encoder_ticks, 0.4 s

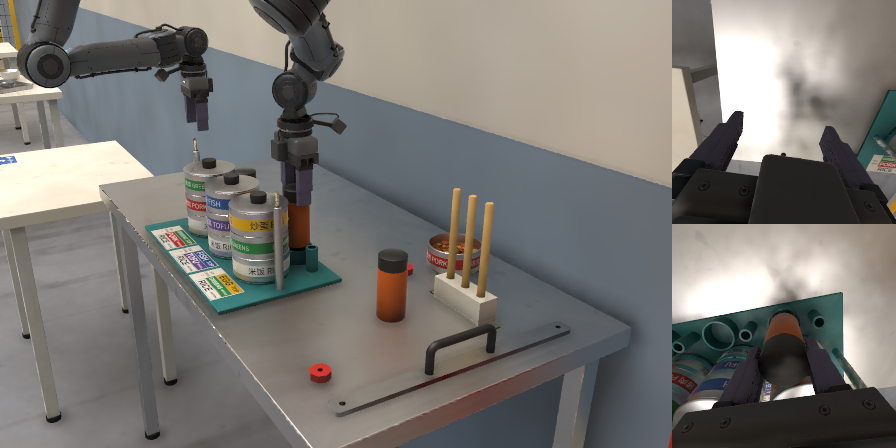R joints 45 61 -86 117 -65 -34 -46, 289 -279 152, 0 1 -100, 6 -100 -1, 51. L joints -29 -5 10 128 4 -99 -15, 257 296 179, 0 0 -100, 0 -100 0, 94. Torso joints 682. Base. Camera -196 -1390 583, 42 82 -38, 89 -46 0
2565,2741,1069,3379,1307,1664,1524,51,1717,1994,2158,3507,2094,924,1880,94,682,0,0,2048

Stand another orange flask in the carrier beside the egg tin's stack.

2560,2735,1067,3368,1317,1661,1516,41,1717,1995,2157,3506,2094,924,1881,94,682,0,0,2048
